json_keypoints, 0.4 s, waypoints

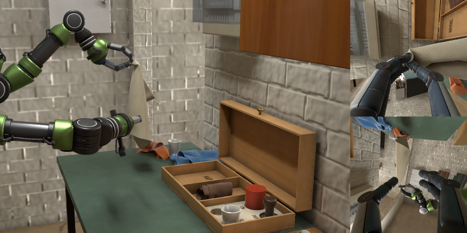R 439 -82 254, 33 93 -18, -92 28 -26, 43, tips 0 -31 145, 12 29 146, -12 30 147. L 541 165 411, 90 -29 -31, -30 10 -95, 0, tips 0 3 145, 12 -4 147, -12 -4 147. Base. Camera 109 -1396 586, 35 91 -23, 93 -36 0
{"right": {"points": [399.1, -193.3, 275.1, 468.4, -91.1, 261.8, 409.7, -73.2, 245.4], "thumb": [0.0, -30.9, 145.4], "index": [11.5, 29.4, 146.3], "middle": [-11.5, 29.9, 146.7]}, "left": {"points": [432.0, 199.8, 448.4, 537.5, 166.0, 401.3, 543.5, 164.1, 420.3], "thumb": [0.0, 3.2, 144.5], "index": [11.5, -3.6, 147.4], "middle": [-11.5, -4.1, 147.2]}, "base": [0.0, 0.0, 0.000]}

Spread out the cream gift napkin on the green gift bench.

{"right": {"points": [399.0, -193.3, 275.1, 468.2, -91.1, 261.9, 409.6, -73.2, 245.5], "thumb": [0.0, -30.8, 144.8], "index": [11.5, 29.7, 146.4], "middle": [-11.5, 29.8, 147.1]}, "left": {"thumb": [0.0, -19.4, 130.3], "index": [11.5, 17.4, 135.8], "middle": [-11.5, 16.4, 135.9]}, "base": [0.0, -0.1, 0.000]}
